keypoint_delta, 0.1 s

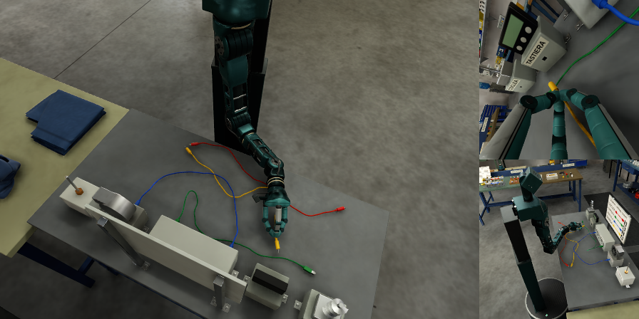R 172 987 349, -1 48 -88, -2 88 48, 0, tips 0 -5 152, 6 4 153, -6 3 153. Base. Camera 1032, 4 83 55, 100 -5 0

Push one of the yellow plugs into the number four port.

R461485511471453478477536519t500529478i464479465m537478463
